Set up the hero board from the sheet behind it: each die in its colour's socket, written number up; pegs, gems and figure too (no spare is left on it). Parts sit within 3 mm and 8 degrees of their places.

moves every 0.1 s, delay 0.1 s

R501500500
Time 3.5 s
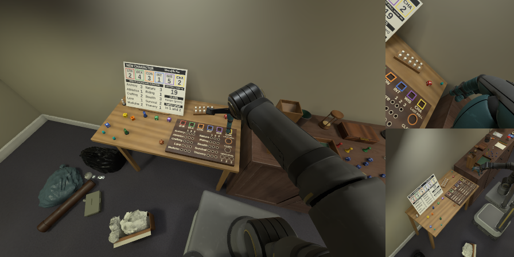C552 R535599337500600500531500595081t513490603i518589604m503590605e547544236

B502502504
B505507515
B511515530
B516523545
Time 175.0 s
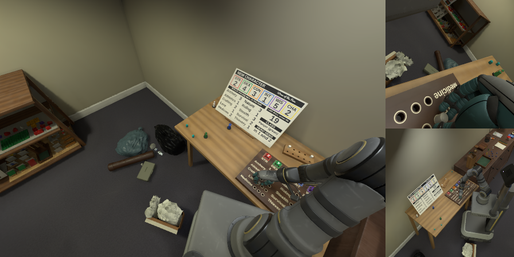C553 R578673303500600497412502547018t513524605i520555605m505554605e575556272

R500498500
R500489500
R501478501
R508467504500503500500
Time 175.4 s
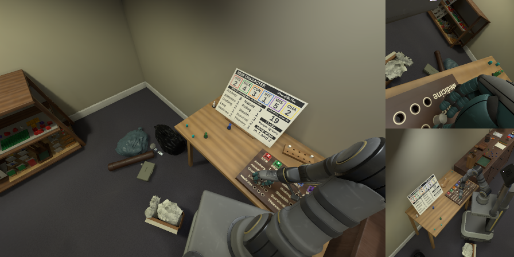C553 R578670303500600497412502547020t513523605i520555605m505555606e573555270

R518463508500507500500
R538469516500514500500
R556480524500520500500
R570491530501526500500
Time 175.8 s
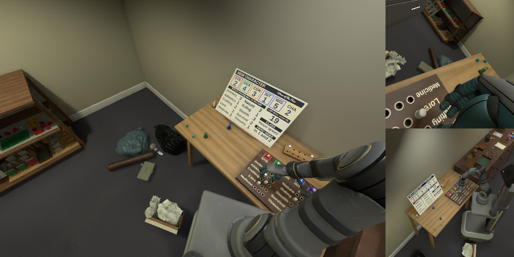C553 R587660307500600497418502557020t513523605i520555605m505555606e571552267

R577497533501528500500
R579500533501529500500
R580500534501530499500e532526512
R580501534501530499500
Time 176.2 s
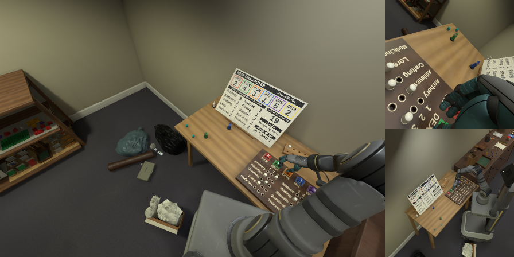C553 R612659317498600497440501580020t513523605i520555605m505555606e580560272

R579500534502530498500
R579501534502530498500
R578501534502530498500
R575502532501528499500
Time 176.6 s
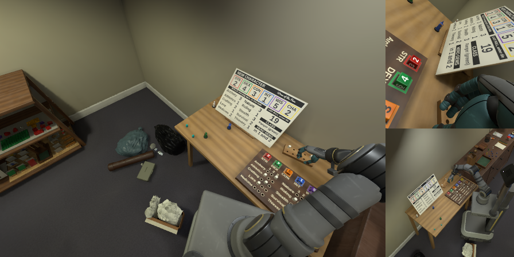C553 R637659328499600499469501595020t513523605i520555605m505555606e589570277

R568505530501525499500
R552514523501520499500
R536524516501514498500
R519527509
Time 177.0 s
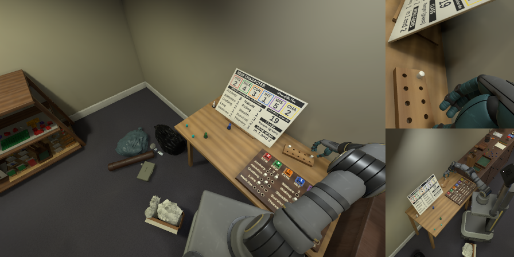C553 R656663336499600499493501600020t513523605i520555605m505555606e596584281

R509524505501504499500
R503515502
hold
hold
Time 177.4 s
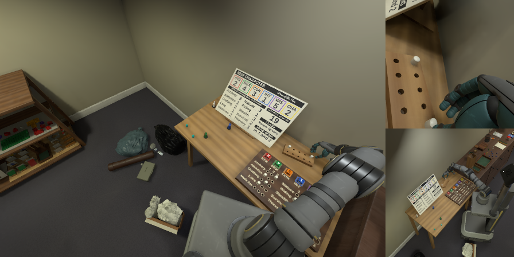C553 R658669338499600500496500600020t513523605i520555605m505555606e598590282

hold
R499505499
R499511499
R499515498
R500515499
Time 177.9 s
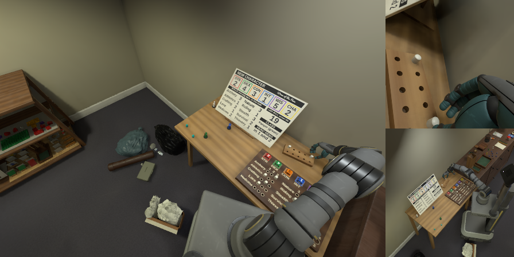C553 R658671337500600500496500600020t513523605i520555605m505555606e598591282

hold
R500505500
hold
hold
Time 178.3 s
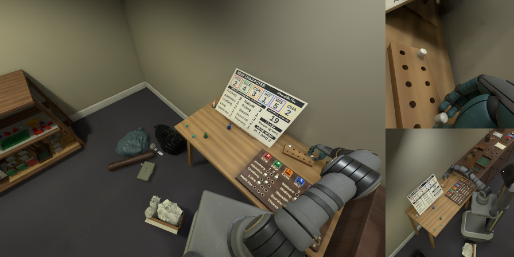C553 R658674337500600500496500600020t513523605i520555605m505555606e599592282

hold
Rt500506500i500497500m500497500
Rt500508500i500495500m500494500
Ri500495500
Rt500507500i499494500m500494500
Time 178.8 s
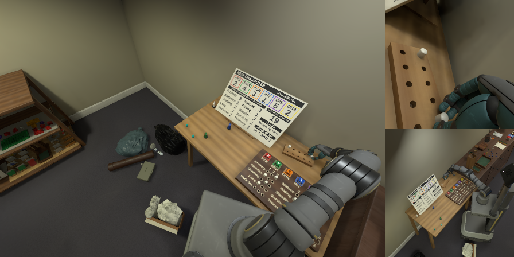C553 R658674337500600500496500600011t513528605i521552605m505552606e599592282

Ri499494500m500494500
Rt500504498i499499499m500498499
Rt501509497i499498499m500498498
hold
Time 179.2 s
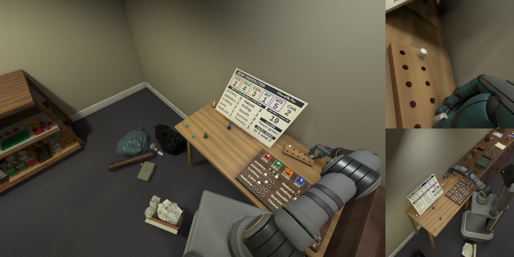C553 R658674337500600500496500600007t513530605i520550606m505549606e599592282

R500499500t500508497i500497499
R500493500t500506498
R500486500
R499475500
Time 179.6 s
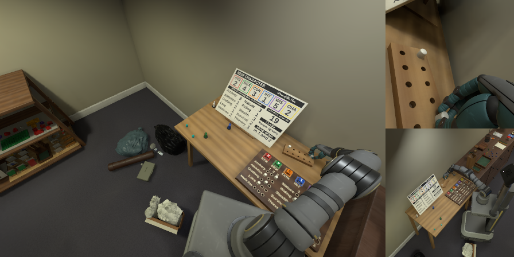C553 R658673337500600500496500600006t513531605i520550606m505550606e599591282

R497468497e494477495
R487465487500498500500e489464490
R476467474500496500500e484453484
R463477459500493500500e479447479
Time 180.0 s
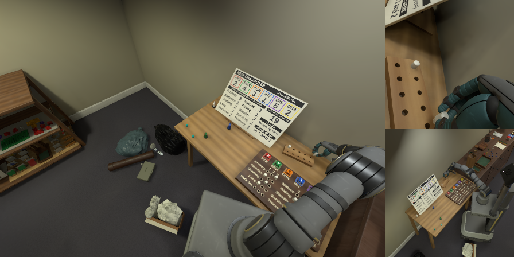C553 R655663334500600500495500600006t513531605i521550606m505550606e595581279

R453487449500492500500e477448474
R446496442499491500500e476452471
R443499439499491501500
R442500438499490501500
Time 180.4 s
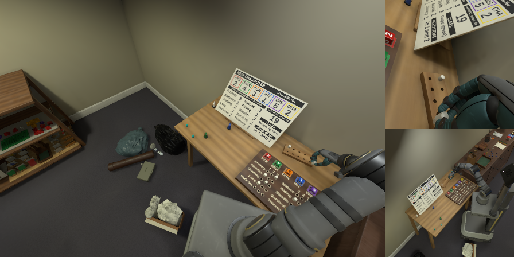C553 R640659317501600500486500599006t513531605i521550606m505550606e588565270

R442500437500490501500
R442500437500490501500
R442500437500490501500
R442500438499490501500
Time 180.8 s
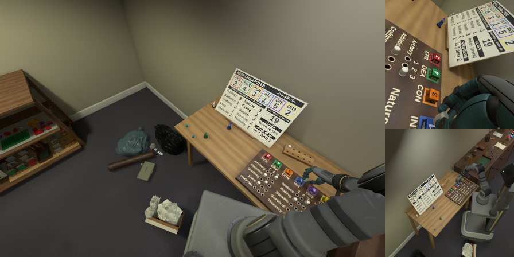C553 R621659296501600501475499597006t513531605i521550606m505550606e579555261

R443500439499491501500
R447502442499491501500
R452506448500492501500
R463515460500494501500
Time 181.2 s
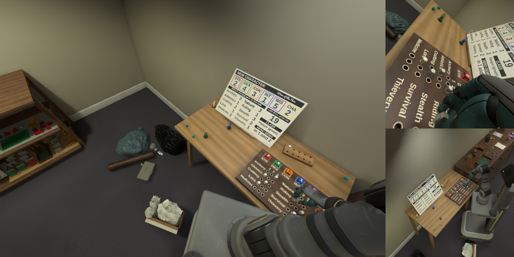C553 R604660277501600501466500594006t513531605i521550606m505550606e571549254

R474523473500496501500
R486526485
R494523493
R498514498499499500500
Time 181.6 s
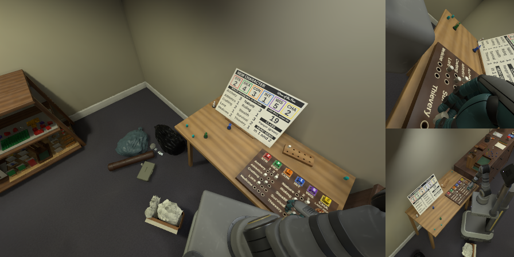C553 R597667270500600501463499593006t513531605i521550606m505550606e575551253

R500507500
hold
hold
hold
R501500500500500502500
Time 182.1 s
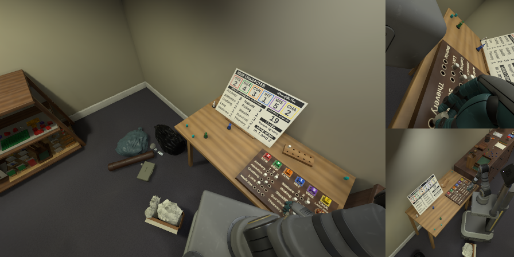C553 R597669270500600500462500593006t513531605i521550606m505550606e576552254

R502501499501500504500
R502502499
hold
R501503501
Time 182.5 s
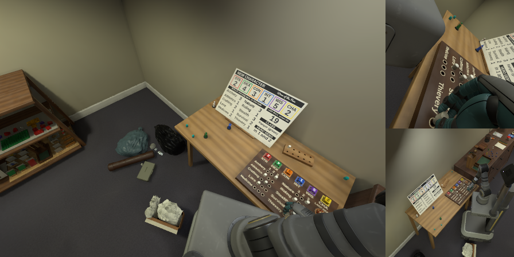C553 R597670270497600501462498593006t513531605i521550606m505550606e579553254

R500504501
R500505501
R500506500
hold
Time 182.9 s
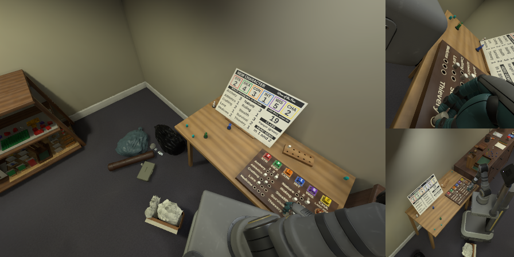C553 R597671270497600501462498593006t513531605i521550606m505550606e580554254

hold
hold
hold
R500503501t501503499i499498499m500498499e502501497
R500505501t500499500i500499500m500499500
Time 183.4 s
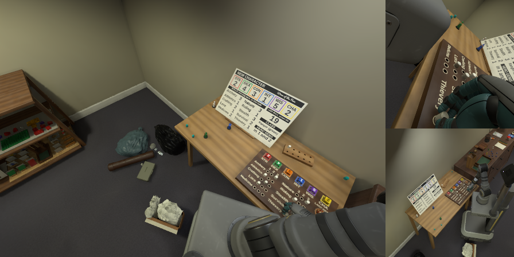C553 R597672270497600501462497593006t513531605i521550606m505550606e581554254

Ri500501500m500501500
Rt500499500i500502500m500502500
Rt500498500i500503500m500503500
Rt500497500i500503500m500504500
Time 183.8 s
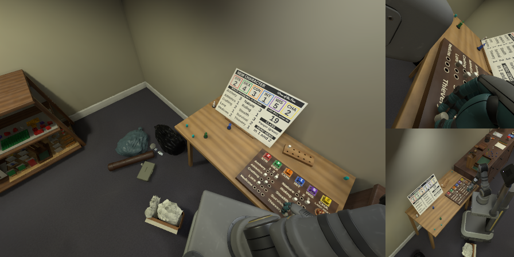C553 R597673270497600501462498593010t513529605i520551606m505551606e582555254

Rt500494500i500505500m500505500
Ri500503500m500503500
Ri500501500m500501500
R501498500
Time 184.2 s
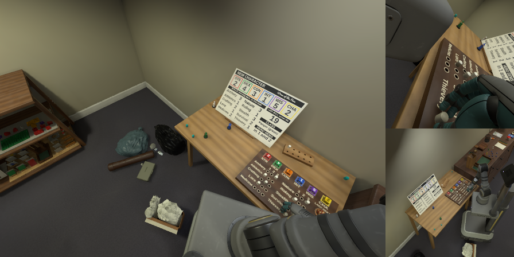C553 R597673270497600501462498593019t512524605i521556606m505556606e582555254

R501490500
R501479502
R504467509500502500500
R508462519500504500500
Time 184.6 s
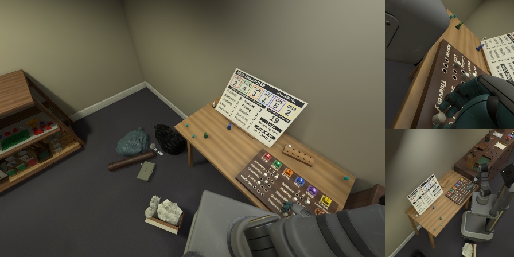C553 R597669270497600501462498593020t512523605i520555606m505556606e577552253

R518469539500509500500
R526480557499514499500
R533491572499517499500
R536497578500519499500
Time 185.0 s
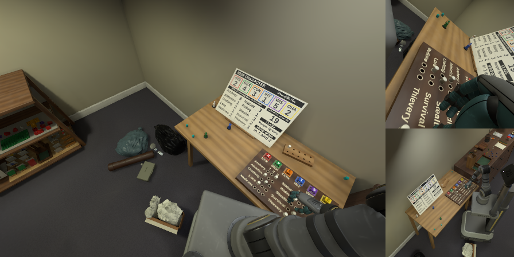C553 R603660282497600501472499596020t512523605i520555606m505556606e571549256

R536499581500520499500
R537500581500520499500
R537500582500520499500
R537501582500520499500
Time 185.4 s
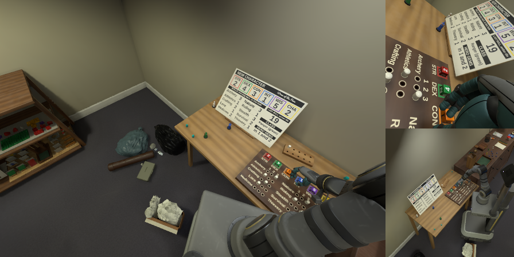C553 R615659308498600500493500600020t512523605i520555606m505556606e574553265

R537501582500520499500e515522533
R536501581500520498500
R535502577501519498500
R532504570501517498500
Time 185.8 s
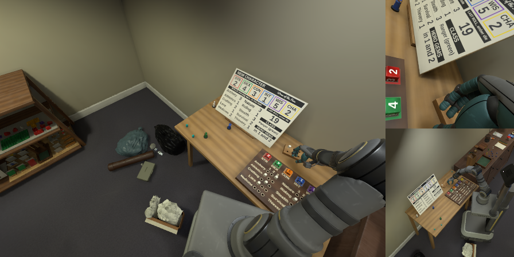C553 R627659333498600499515501599020t512523605i520555606m505556606e579561277

R525514555500514499500
R518523539500510499500
R510527522
R506524510
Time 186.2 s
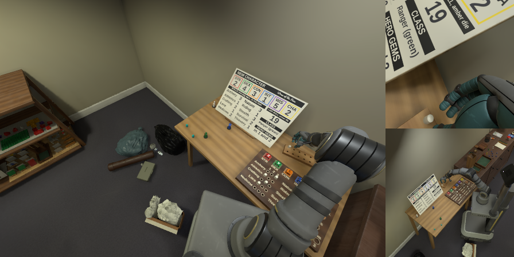C553 R634664351499600499530501596020t512523605i520555606m505556606e581571287

R502516503
hold
hold
hold
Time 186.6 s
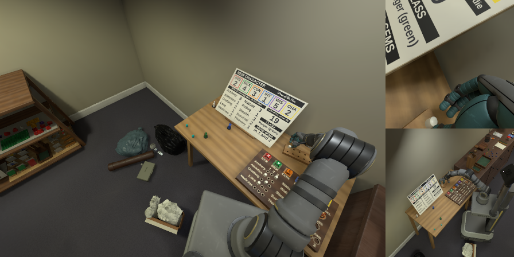C553 R635669352500600500531500595020t512523605i520555606m505556606e582573288

hold
hold
R500506500
R499511501
R499515501
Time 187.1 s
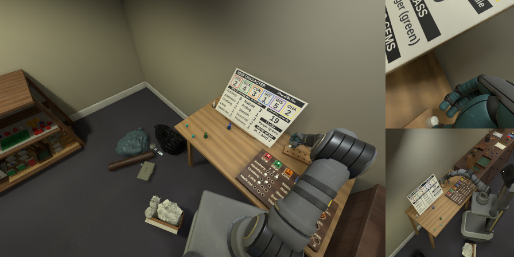C553 R635670352500600500531500595020t512523605i520555606m505556606e583574288

R499514500
R500510500
hold
hold
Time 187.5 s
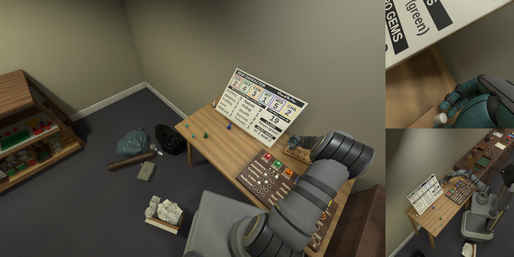C553 R635674353500600500531500595020t512523605i520555606m505556606e584576289

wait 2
Rt500507500i500494500m500494500
hold
Rt500507500i499494500m500494500
Rt500507499i499493499m500494499
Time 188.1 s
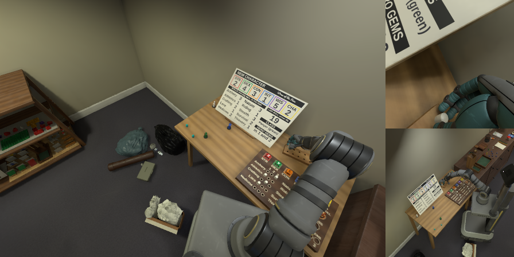C553 R635674353500600500531500595011t512528605i521551606m505552606e584576289

Rt500502499m500498499
Rt501506498i500497499m500498499
Rt501508497i499498499m500498498
hold
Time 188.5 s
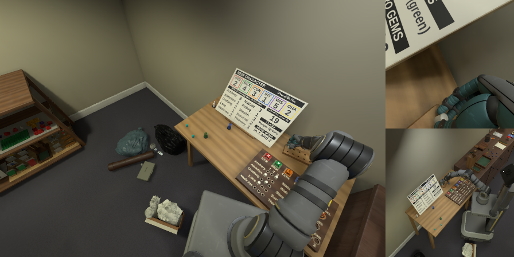C553 R635674353500600500531500595007t512529605i520548606m505549605e584576289

R500496500m500497499
R500489500
R499479499
R498469498500498500500
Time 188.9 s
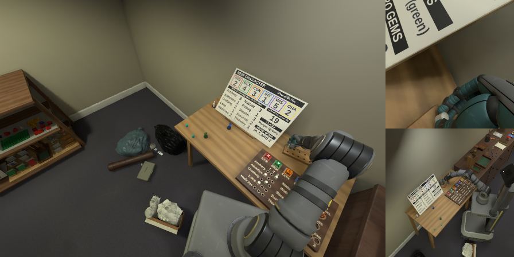C553 R635672353500600500531500595006t512531604i520549606m506549606e583575288

R492464491500493500500e490476487
R482466482500484500500
R472474471500476500500
R463485463500468500500
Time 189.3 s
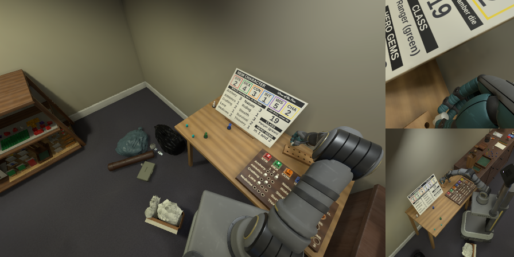C553 R633663350500600500525500597006t512531604i520549606m506549606e581569285

R458493458501464500500
R455498455501462501500
R454499454501461501500
R454500454500461501500
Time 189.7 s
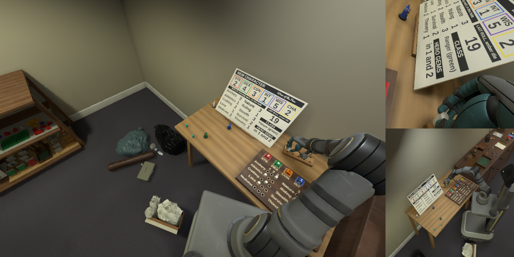C553 R618659336500600501483499599006t512531604i520549606m506549606e579560275

R454500455500461501500
R454500455500461501500
R455500455500460501500
R455500454500460501500
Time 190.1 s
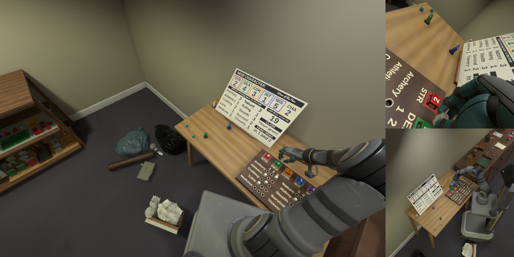C553 R605659323500600502448499585006t512531604i520549606m506549606e577557271

R455501454500460501500
R454501454499461501500e489491489
R455501456499462502500
R458502458499464501500
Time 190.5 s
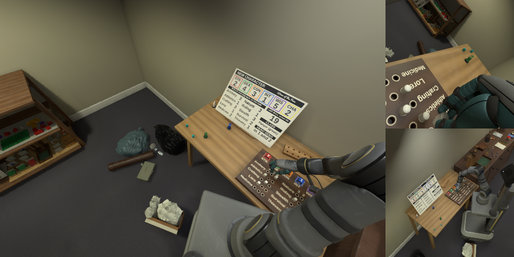C553 R589659307499600502414498550006t512531604i520549606m506549606e572553266

R464509464500468501500t501505499i499496499
R472519472500475501500
R481525482499483501500
R490525490
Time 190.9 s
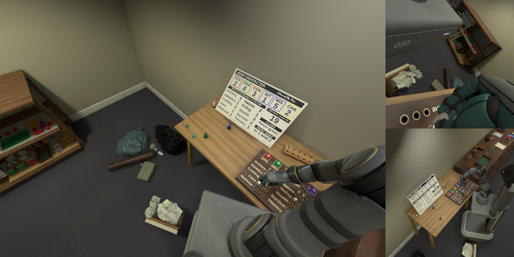C553 R578663295498600501402498519007t512530605i520549606m505549606e571552267

R496519496
R499511499
hold
hold
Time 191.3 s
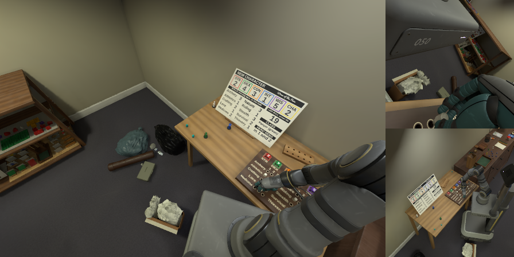C553 R576669294497600500401497514007t512530605i520549606m505549605e574555269

hold
R500500501499500498500
R500501501497500497500
R500503501497500497500
R500505501
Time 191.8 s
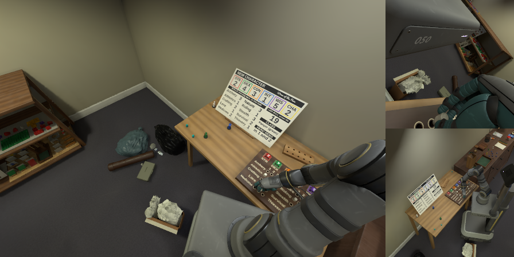C553 R576669294499600498401500514007t512530605i520549606m505549605e573554270

R500506500499500499500
R500507500
hold
hold
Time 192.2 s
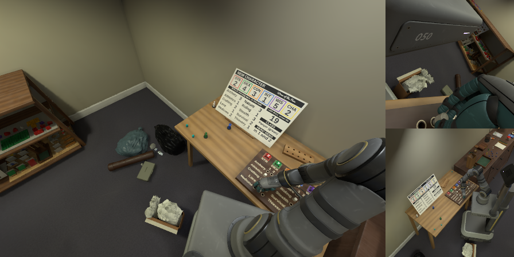C553 R576671294501600497401501514007t512530605i520549606m505549605e574555271

hold
hold
R501503501t501503499i500498499m500499499
R501505501t500501500i500499500m500499500
Rt500499500i500501500m500501500
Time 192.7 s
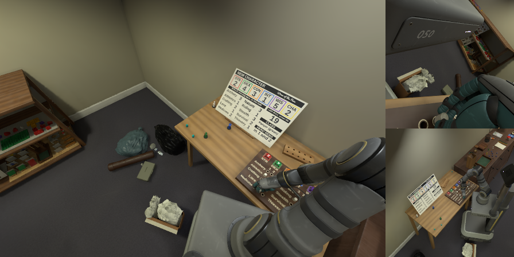C553 R576672294501600497401501514007t512529605i520549606m505549605e575556271

R500502500t500498500i500502500m500502500
Rt500498500i500503500m500503500
R500500500t500497500i500503500m500503500
Rt500493500i500508500m500507500
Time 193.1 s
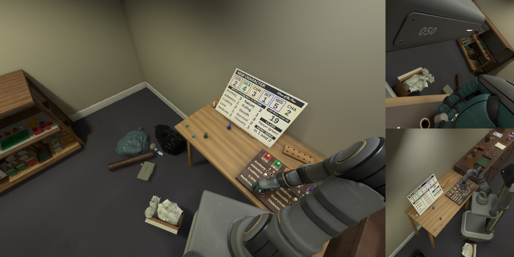C553 R576673294501600497401501514013t512527605i520552606m506552606e575556272

Ri500506500m500505500
Rt500496500
R500498500
R500490500
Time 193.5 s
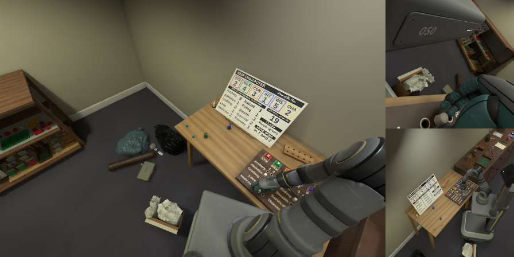C553 R576673294501600497401501514023t512521605i520557606m506557606e575556272

R499479501
R495468505
R489463512500502500500
R475469527500503500500
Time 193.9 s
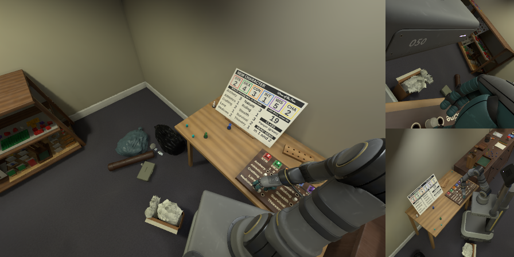C553 R574665295501600497401502514024t512521605i520557606m506557606e569552268

R461480542500505501500i500500499
R449490554500507501500
R444496559501508501500
R442499561501508501500
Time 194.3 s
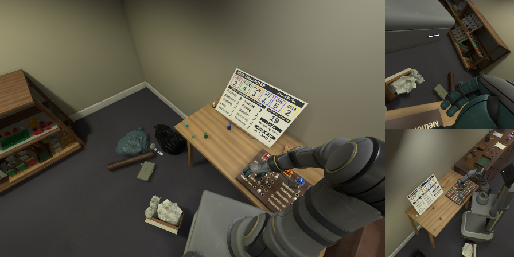C553 R561659310501600497402501521024t512521605i520557605m506557606e563550269

R441500561501508500500e494507521
R441500562501508500500
R441500562502508500500
R441500562502508501500
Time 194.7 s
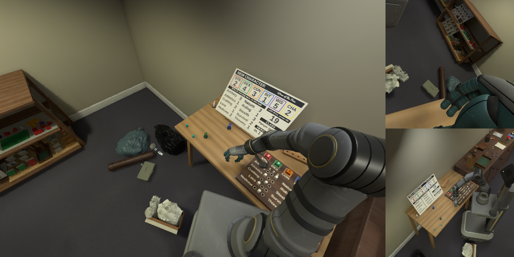C553 R542659330501600497404502529024t512521605i520557605m506557606e560553276

R441500562502508501500
R441500562502508501500
R441500562502508501500
R442500561502508500500
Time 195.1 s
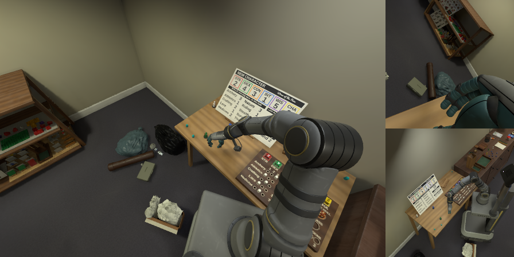C553 R525659347500600498407501536024t512521605i520557605m506557606e557557284

R443501560502508500500
R447507556501508500500
R454515549501507500500
R468526535501505500500e483535527
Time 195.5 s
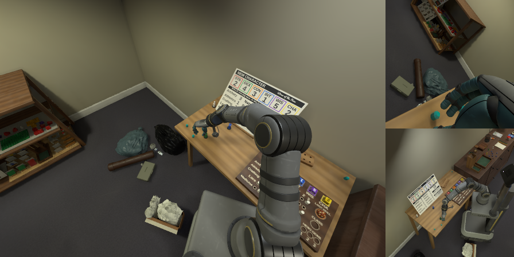C553 R505661367500600499410501544024t512521605i520557605m506557606e545568298

R482533521
R494533509
R499526503
R501516501
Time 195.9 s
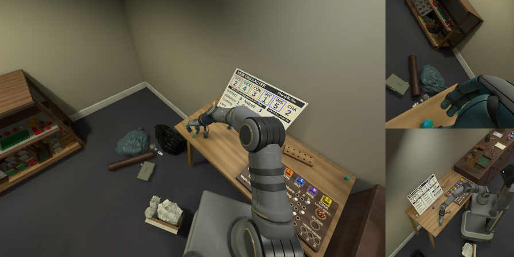C553 R500671373500600499411501546024t512521605i520557605m506557606e543577304

R501507500
hold
hold
hold
hold
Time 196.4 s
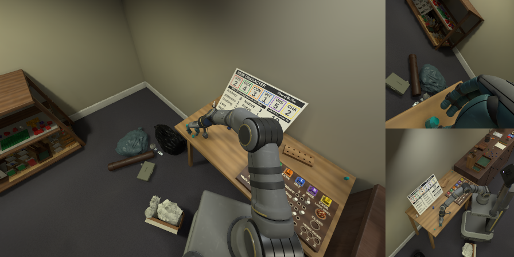C553 R500673373500600500412500547024t512521605i520557605m506557606e543578304

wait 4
R501505500
R501510500
R501514500
R501514500
hold
